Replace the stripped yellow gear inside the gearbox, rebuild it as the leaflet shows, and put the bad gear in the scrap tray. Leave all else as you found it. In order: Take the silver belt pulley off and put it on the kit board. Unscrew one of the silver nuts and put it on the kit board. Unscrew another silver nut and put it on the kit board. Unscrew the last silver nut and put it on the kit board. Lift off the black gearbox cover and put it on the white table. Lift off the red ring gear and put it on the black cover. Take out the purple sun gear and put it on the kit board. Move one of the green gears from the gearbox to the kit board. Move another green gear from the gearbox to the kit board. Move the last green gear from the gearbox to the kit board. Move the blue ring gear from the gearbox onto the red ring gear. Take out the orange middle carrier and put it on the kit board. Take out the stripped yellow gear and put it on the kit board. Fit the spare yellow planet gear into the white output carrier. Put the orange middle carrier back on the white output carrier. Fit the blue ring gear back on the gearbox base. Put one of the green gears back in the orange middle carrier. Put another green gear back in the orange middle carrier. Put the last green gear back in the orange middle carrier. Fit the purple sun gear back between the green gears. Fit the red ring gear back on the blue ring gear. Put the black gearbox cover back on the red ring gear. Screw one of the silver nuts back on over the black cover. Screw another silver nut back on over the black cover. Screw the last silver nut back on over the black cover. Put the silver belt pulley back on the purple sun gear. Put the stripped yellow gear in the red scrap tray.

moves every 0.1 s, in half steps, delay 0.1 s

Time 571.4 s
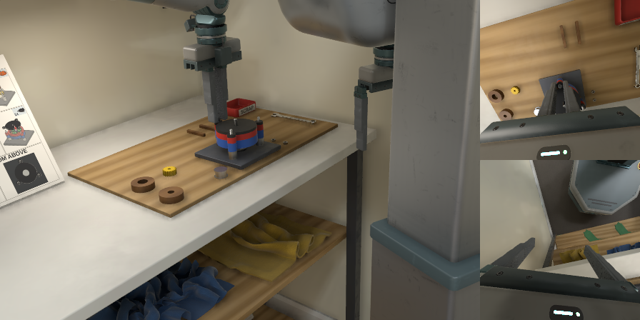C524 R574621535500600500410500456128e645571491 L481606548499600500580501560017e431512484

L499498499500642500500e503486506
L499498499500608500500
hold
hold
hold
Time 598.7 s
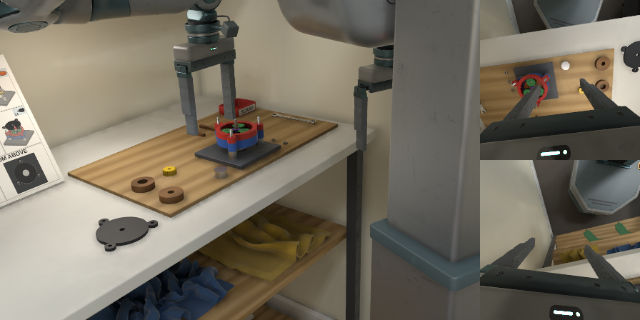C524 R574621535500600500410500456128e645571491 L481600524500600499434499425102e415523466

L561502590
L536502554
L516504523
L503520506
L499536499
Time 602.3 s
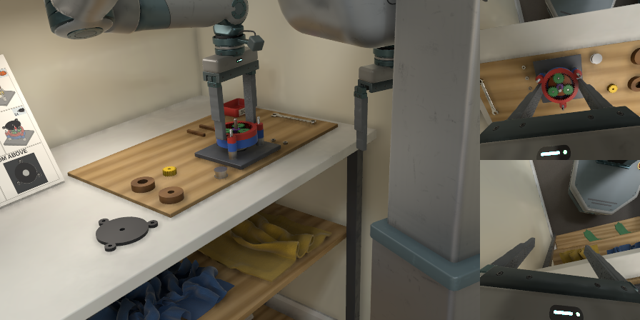C524 R574621535500600500410500456128e645571491 L491611539501600500434500425091e433529478

hold
L499492499
L499484499
L499468499
L500458497e494474508
L500450497
L499450496
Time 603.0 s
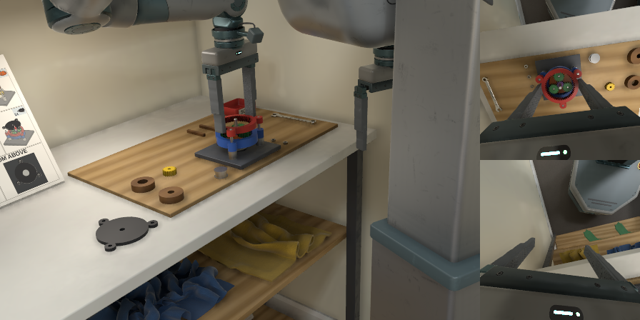C524 R574621535500600500410500456128e645571491 L491606539501600500434501425091e432527478

L499462496
hold
hold
hold
hold
L472490458
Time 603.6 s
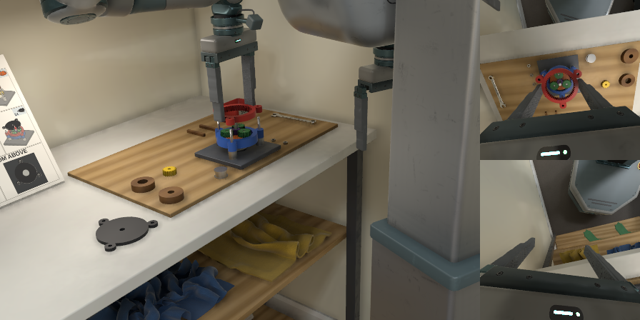C524 R574621535500600500410500456128e645571491 L491600539501600500434500425091e430523479

L444484415
L418488380e395494415
L411498367
L411514364
L414526367
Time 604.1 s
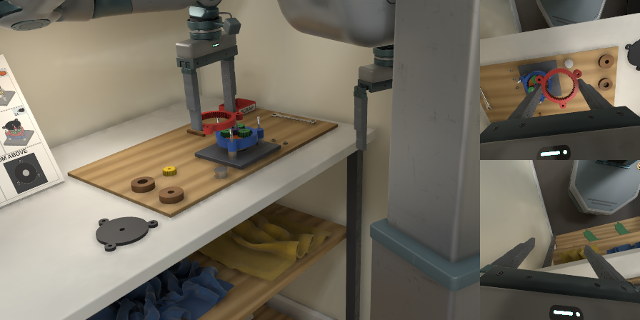C524 R574621535500600500410500456128e645571491 L478599520501600501434502425091e415522467

L415534369497500503500
L414536370e425504379
L415538369e431500374
L415538369e435496367
L415540369e441492362
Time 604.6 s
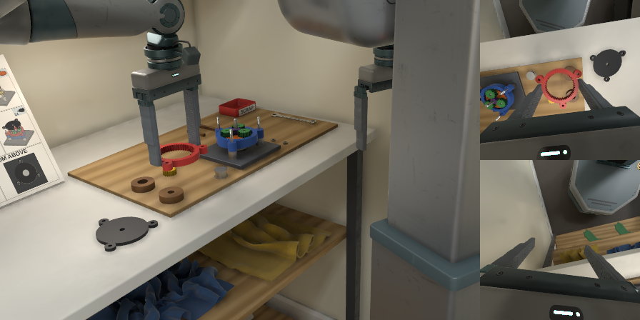C524 R574621535500600500410500456128e645571491 L460606493500600500434500425091e398524442

L417540370e449486362
L417538370
L420536378
L439528404
L460518439
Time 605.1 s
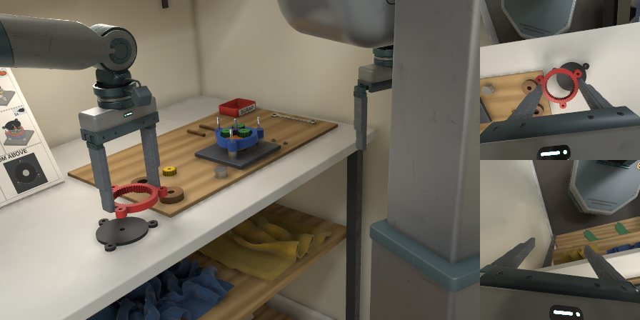C524 R574621535500600500410500456128e645571491 L442615467500600500434500425091e387521412

L481506471
L493506487499500501500
L499524496
L501544499
L501540499
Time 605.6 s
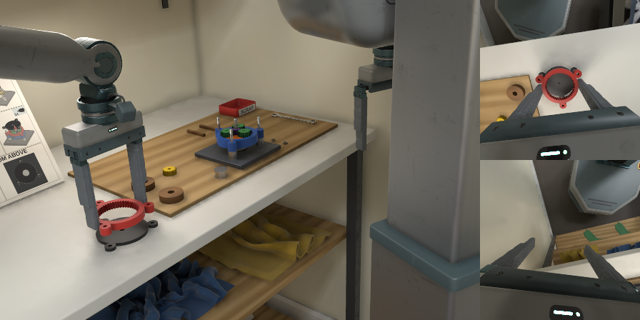C524 R574621535500600500410500456128e645571492 L439618461500600499434499425091e385520403

hold
hold
hold
L501498499
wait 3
L503500500
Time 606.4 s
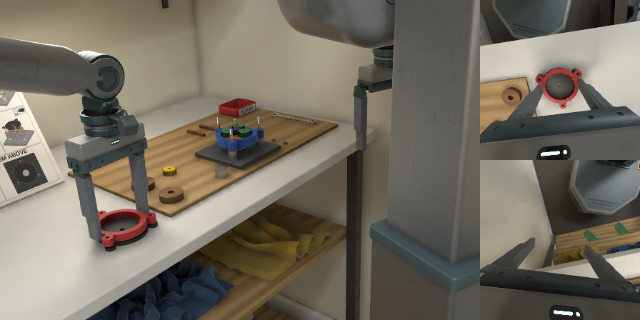C524 R574621535500600500410500456128e645571492 L439623461500600500434499425091e386523403

hold
hold
hold
L500498500500500500514
L500498500500500500511
hold
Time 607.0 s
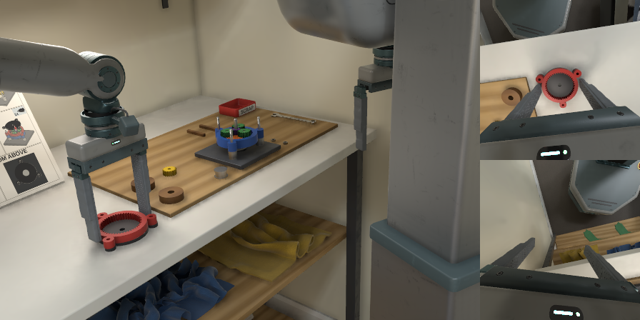C524 R574621535500600500410500456128e645571492 L439623462500600500434499425105e387523404

L501498499
L501494499
L501470499
L504446504e491474505
L525440534e498482542
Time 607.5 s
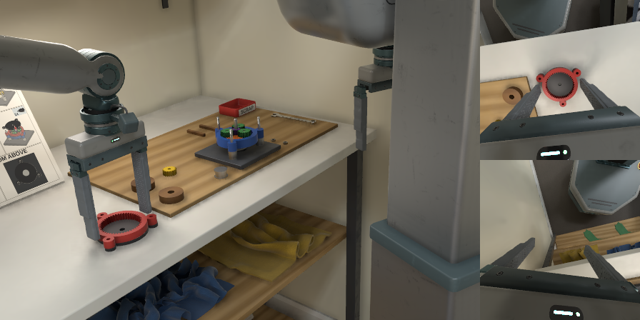C524 R574621535500600500410500456128e645571492 L439621462500600500434499425102e386523404

L551450570500500500460
L573460604500500500460
L581464618500500500460
L585464623500500500460
L585462623500500500471e553510644
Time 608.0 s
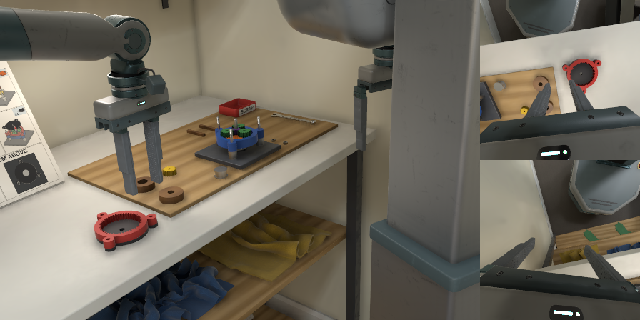C524 R574621535500600500410500456128e645571492 L450611479500600500434499425034e389523420

L585462623e560502643
L584462624
L585462623
L585462623
L585466623
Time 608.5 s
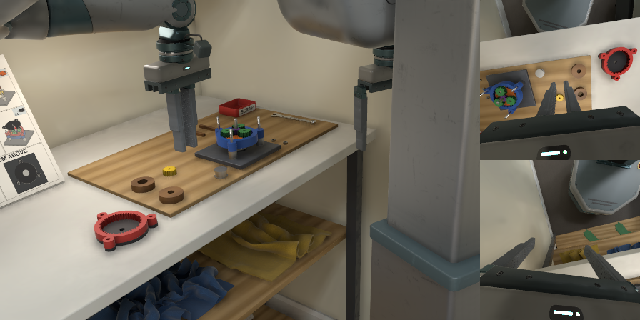C524 R574621535500600500410500456128e645571492 L468603505500600499434499425019e402524449

L585474623e591492612
L584484621503502500500e595490603
L580490617
L568498598
L550500576
